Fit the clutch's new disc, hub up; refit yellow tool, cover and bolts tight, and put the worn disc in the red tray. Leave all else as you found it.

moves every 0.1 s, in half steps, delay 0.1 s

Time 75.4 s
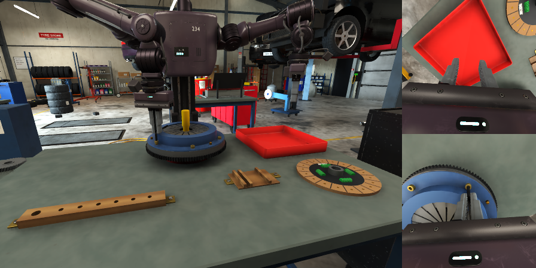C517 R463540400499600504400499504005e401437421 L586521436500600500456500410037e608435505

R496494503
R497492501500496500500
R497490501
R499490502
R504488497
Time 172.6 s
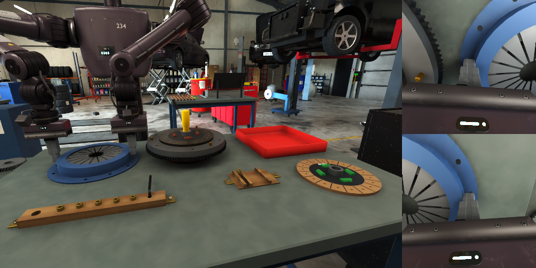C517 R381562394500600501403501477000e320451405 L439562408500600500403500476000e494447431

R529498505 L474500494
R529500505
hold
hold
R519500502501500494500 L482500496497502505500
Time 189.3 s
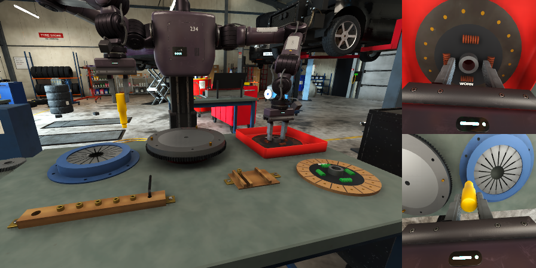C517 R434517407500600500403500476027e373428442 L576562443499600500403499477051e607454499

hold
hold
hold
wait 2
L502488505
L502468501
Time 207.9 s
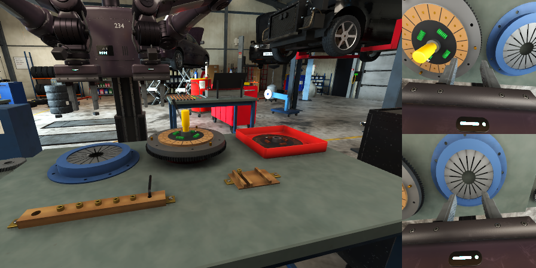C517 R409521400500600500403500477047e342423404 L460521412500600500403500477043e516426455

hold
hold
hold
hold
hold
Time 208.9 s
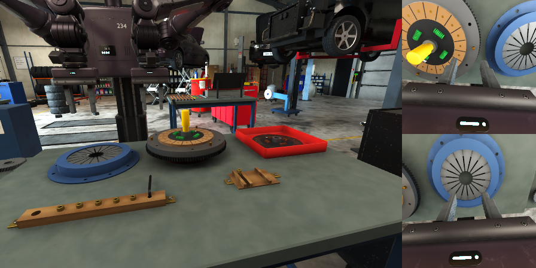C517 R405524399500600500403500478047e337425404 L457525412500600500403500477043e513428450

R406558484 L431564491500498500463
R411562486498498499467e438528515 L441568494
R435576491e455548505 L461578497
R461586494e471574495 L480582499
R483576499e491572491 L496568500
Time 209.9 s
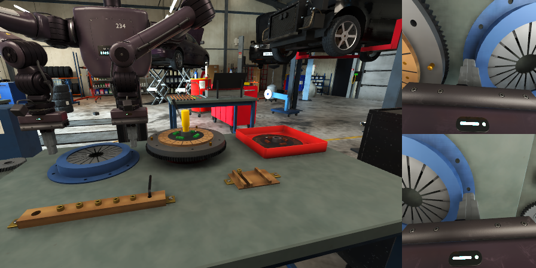C517 R379555394500600500403500476000e318446405 L440555408500600500403500477000e497445433

hold
hold
R504498502
R504498502 L500500500
hold
hold
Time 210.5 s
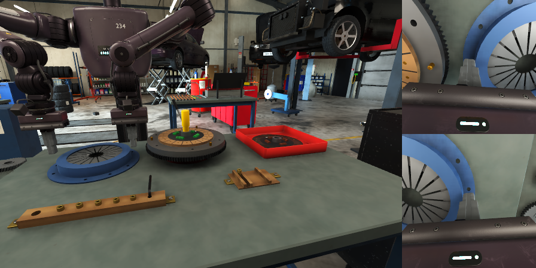C517 R380555394500600500403500477000e318446405 L440555408500600500403500476000e497445433

hold
R501510503 L503508504
R500520504 L502520505
R500526504e507526495 L500528504
R503528504500502500500e504538495 L499528502
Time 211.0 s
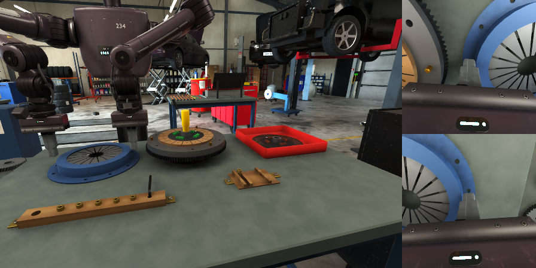C517 R380559394500600500403500477000e318449404 L440559408500600500403500477000e496448432

R505522503500502500500e507530495 L497520501
R509512504 L494512499
R513502504499500497500 L489502499498502504500
R514498507501500494500 L487500500497502505500
R523498509502498492500 L480498499498500508500
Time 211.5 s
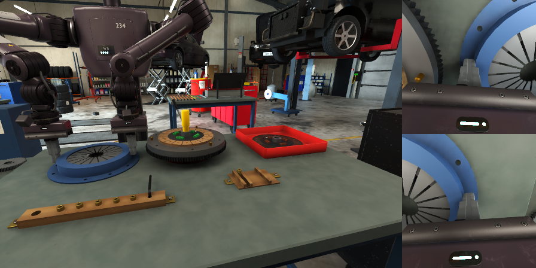C517 R381562394500600500403500478000e319452404 L439562408499600500403499477000e495450431

R527498508503498490500 L474498499497500510500
R529498509 L472498498
L472498498497502510500
hold
hold
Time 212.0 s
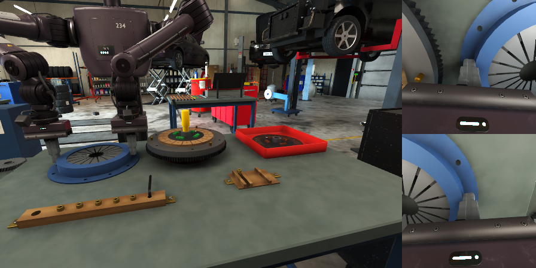C517 R381562394501600500403501478000e319453404 L439562408499600500403499477000e496450432

R529492509 L472492498
R529486509 L472488498
R529482509 L472482498
R529476509 L472478498
R529472509 L472472498e504484502
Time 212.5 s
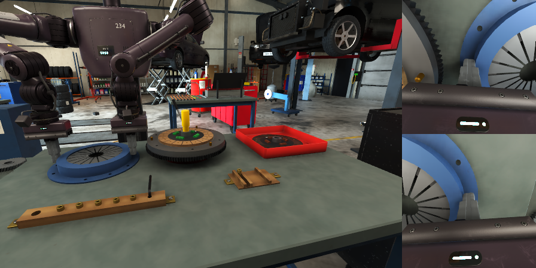C517 R381562394501600501403501478000e319453404 L439562408500600500403500477000e496450432

R530470508 L473470496
R530468508 L473468496
R529462505 L471462495
R529452505 L472452493
R530446508 L473446496
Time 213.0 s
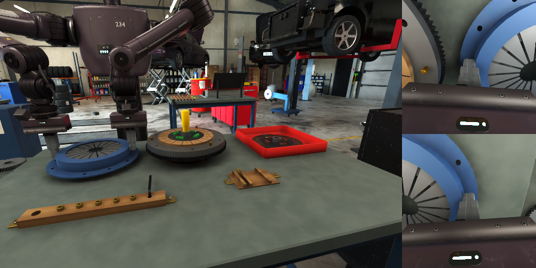C517 R381556395500600501403501478000e317449405 L439556408500600500403500477000e496446432

R530438508 L473438496
R531430506 L473430496
R531426506 L474426494
R528428507 L471428495
R528428507 L472428493e508464515
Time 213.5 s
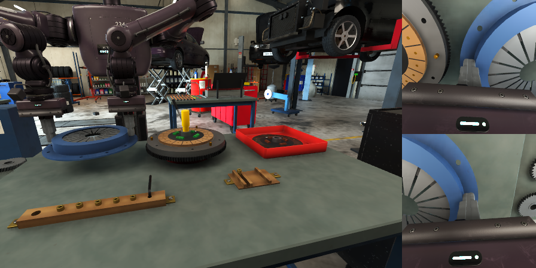C517 R381542395500600501403500478000e314443407 L439542408500600500403500477000e499438435

R529428505e489472513 L473428496
R531428506e492466512 L473426496
R530428508e494462513 L473428496
R530430508e496458513 L474430494
R530434508e496466513 L473434496
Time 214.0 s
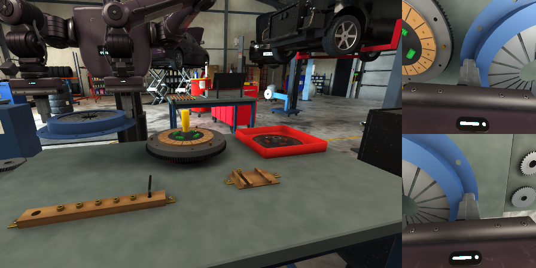C517 R381528395500600501402500478000e313436410 L439528408500600501403500477000e500431438

R531442506e495476511 L473442496
R529450505e497476512 L471450495
R529458505e499476511 L472458493
R530466508e497480510 L474466494
R530474508 L473474496
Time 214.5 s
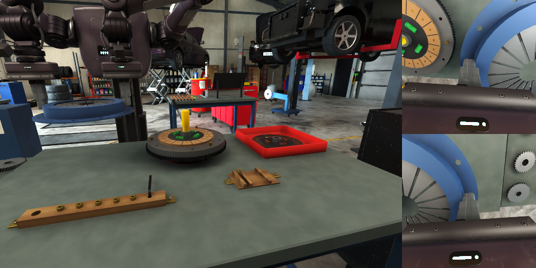C517 R381519394500600501402500478000e313428412 L439519408500600501403500476000e501425441

hold
hold
hold
B500502500
R530482508 B500510500
B500521500
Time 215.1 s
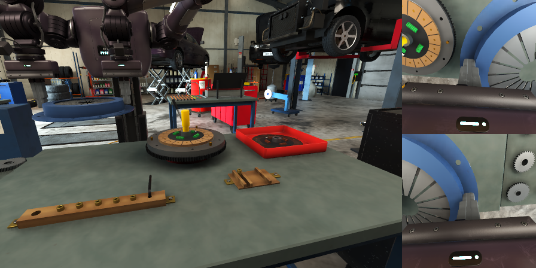C517 R381518395500600501402500478000e314427413 L439518408500600501403500476000e503425442

B500531500
B500540500
B500548500
B501554500
B501558500
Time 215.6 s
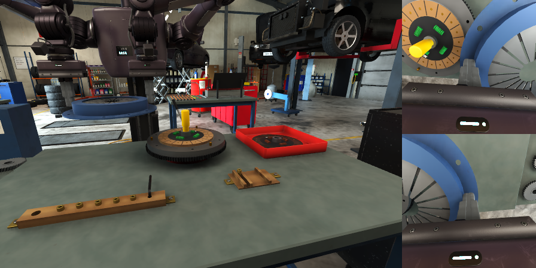C517 R405518400499600501402500478000e338426418 L463518414500600500403500476000e526425447

B501560500
B500561499
B500560499
B500557500
B501551500
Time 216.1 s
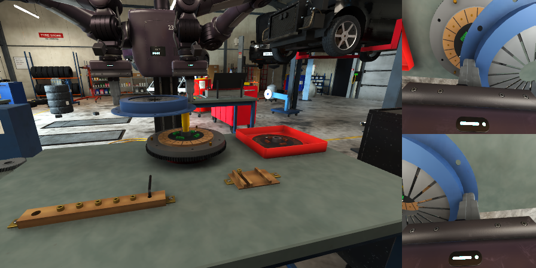C517 R434518407499600501402500478000e363427425 L493518420500600501403500477000e552425453

B501544500
B500537500
B500528500
B500517499
B500507500
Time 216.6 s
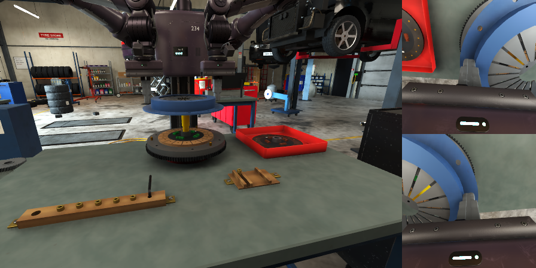C517 R455518411499600501402500478000e386427430 L513518425499600501403500477000e574425457

hold
hold
hold
hold
hold
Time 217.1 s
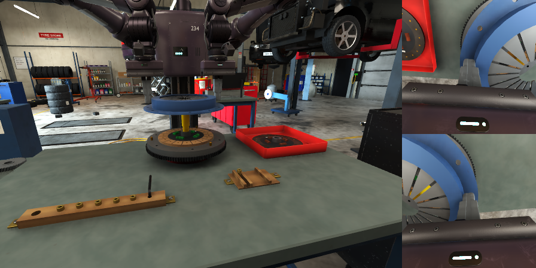C517 R455518412500600501402500478000e388427430 L513518425500600500403500477000e576425458

hold
hold
hold
hold
R531490506 L472490498
R531500506 L472500498497500512500
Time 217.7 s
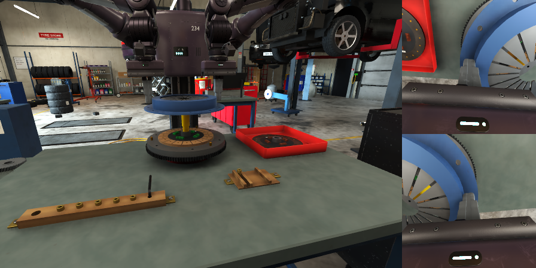C517 R455518412500600501402500478000e388427430 L514518425500600500403500477000e576425458

R531512506502496487500 L472512498
R531520506 L472522498495500511500
R531532506 L472532498
R530538508 L473538496
R530536508 L473536496
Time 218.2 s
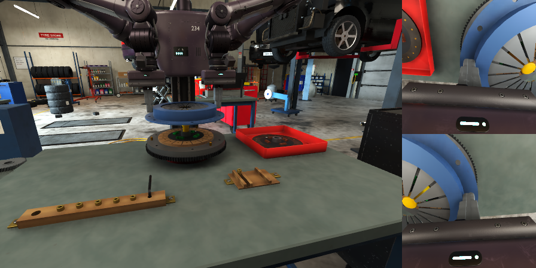C517 R456527411500600501403500477000e389431428 L514527426500600500403500475000e576430456

R530530508 L473532496
R528524507 L471524495
R530516508 L473516496
R530504508 L471506495
R530496508 L471498495
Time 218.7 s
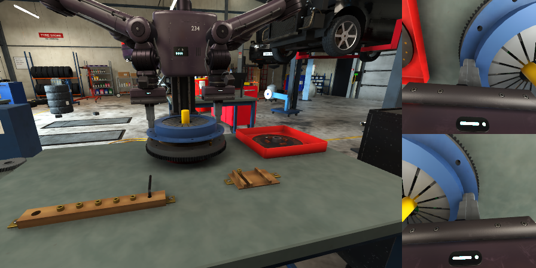C517 R456540411500600501403500477000e391437425 L514540426500600500403500475000e575437453

R530490508 L473490496
hold
hold
hold
R529484505 L472484493
R529488505 L472486493
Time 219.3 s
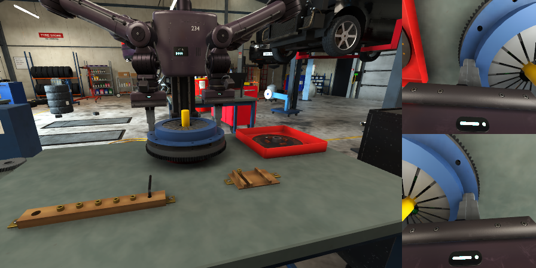C517 R456542412500600501403500477000e392438424 L514542426500600500403500475000e574438452

R530488508 L473488496
R530488508e497496501 L473488496
R530488508500498487500e499496502 L473488496
R530488508 L473490496
R530490508 L471492495
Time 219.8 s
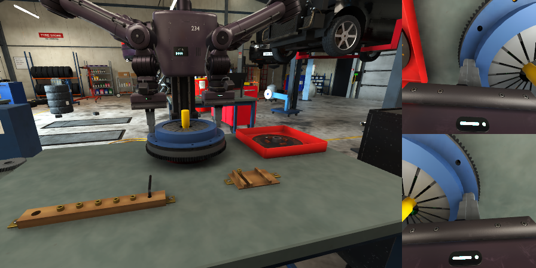C517 R456543412500600501403501477000e392438424 L514543426500600500403500476000e574439452

R529492505 L471492495
R529492505 L472492493
R531490506 L474492494
R530492508 L473492496
R530492508 L473492496
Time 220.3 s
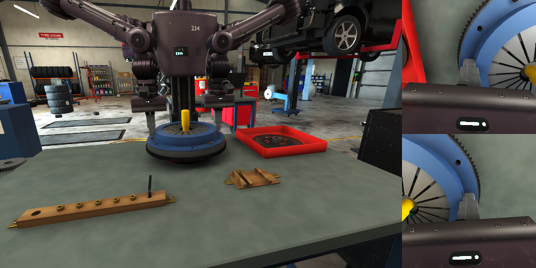C517 R456546412500600501403501477000e392439424 L514546426500600500403500476000e574440451

R530494508 L473494496
R530498508 L473498496
R530500508 L473500496
hold
hold
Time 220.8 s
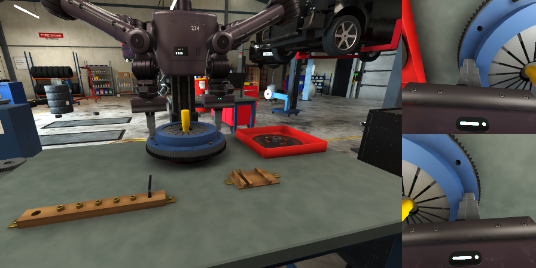C517 R456546412501600500403501477000e393440423 L514546426500600500403500475000e574441451

R520498505501498494500 L481500498498502508500
R509498504501498498500 L490498502498502504500e498496499
R501496503500498500500 L498498504499500502500e496490500
R496494500 L505494504e505496504
R495482502 L506482505500500500500
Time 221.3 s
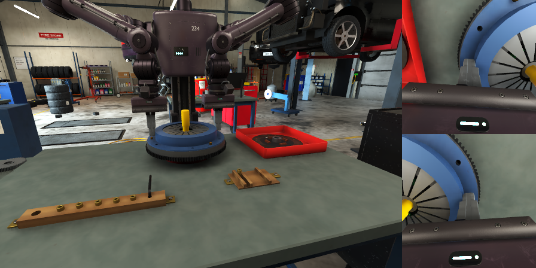C517 R455546411500600500403500476000e393439423 L514546426500600500403500476000e573440451

R498468504 L502470505500500500520
R501454503 L500454504
R499448497499500502523 L505438503
R487470472497500501500 L531430506500492500500
R476498440495498497500 L556430509500480500500
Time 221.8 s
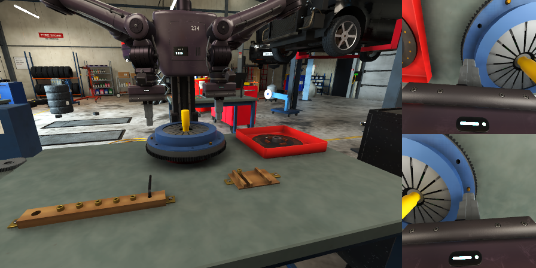C517 R455536410500600500403500476000e390435426 L515534426500600500403500475000e575435454

R464514408493496497500e491504505 L580452514500472500500
R459518387490494497500e494516499 L599476516500466500500e567492569
R456516379488494497500e495530496 L608488516500464500500
R453518380488494497500e507524490 L607490518500464500500
R451518379488494497500 L605490517500464500500
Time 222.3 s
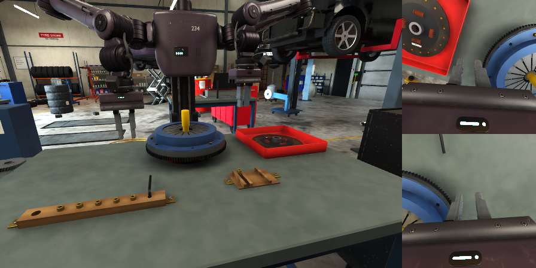C517 R444540381503600492404501472023e387439427 L540525430500600499415499448020e593430472

R450518381488496497500 L605490517500464500500
R451518379487496498500e536532475 L605490517501462498500
R453520380487494498500e544540472 L605490517501462498500
R456528384490494497500 L606492515501464498500
R460538394490494497500 L600492517500466500500
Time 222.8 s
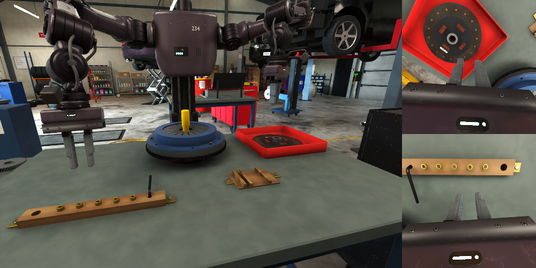C517 R430546347506598483406500467023e394446422 L570522434500600500439499421020e606435494

R477546436492496498500 L582492515500472500500
R493548481e532552493 L557494512501480498500
R497532501 L530494508501488498500
hold
hold
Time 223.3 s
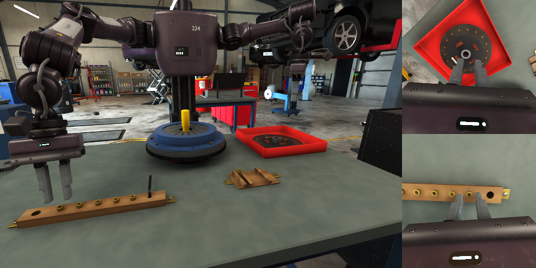C517 R425557335508598479406500465023e404457418 L587521436500600500456500410020e609440505

R501500503
R501500503
hold
hold
R497498505 L496498503
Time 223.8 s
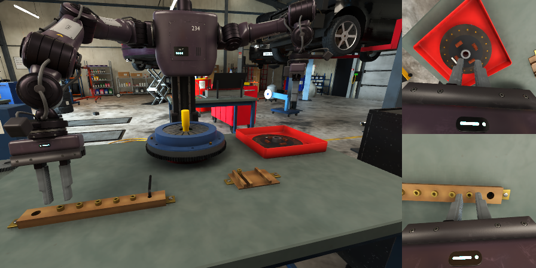C517 R426557335508598479406500465023e405458418 L586521436500600500456500410020e609440505

R497498507
L496498503
hold
hold
hold
R501510503
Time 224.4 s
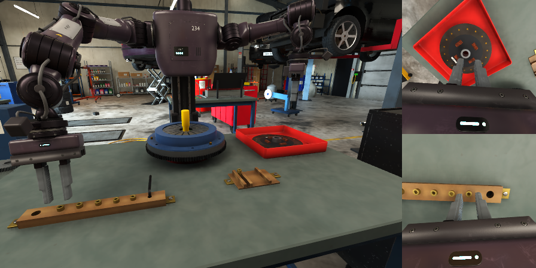C517 R425557336508597479406500465023e404457418 L586521436500600500456500410020e609440505

R502522501
R499522502
R499514502
R498506504
R498500504
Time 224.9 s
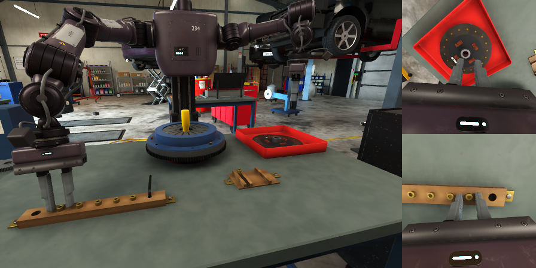C517 R426562335508598479406500465023e406461417 L586521436500600500456500410020e609440505

hold
R498500504500500500477
hold
hold
hold
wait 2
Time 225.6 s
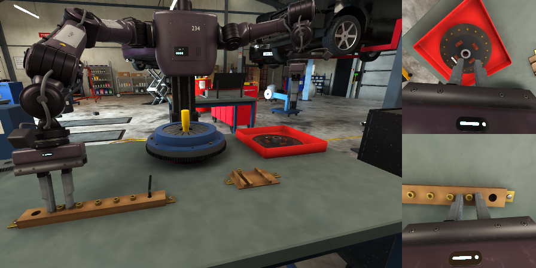C517 R426562335508597479406500465015e406461417 L586521436500600500456500410020e609440505

hold
hold
R498494504
R498486504
R499472502
R501462507
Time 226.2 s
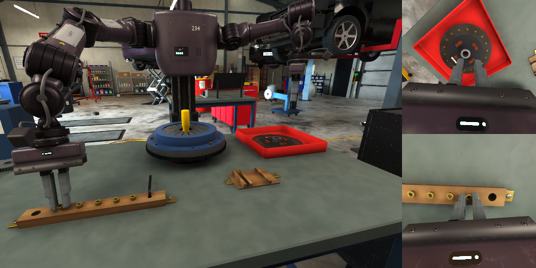C517 R426561335508598479406500465012e406460417 L586521436500600500456500410020e609440505

R510466536500492500500
R517474566500482500500
R527474593502474501500
R535468612503468499500
R539466623503466499500
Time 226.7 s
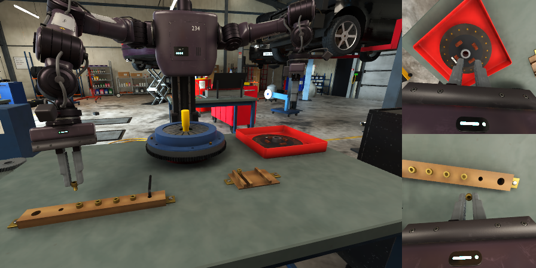C517 R429553348509598480411499454012e392451422 L586521436500600500456500410020e609440505

R537468622502466501500
R538468620502466501500e460480532
R540468621503464499500e462480533
R537468622503464499500e467488531
R537468622501466498500e470492530
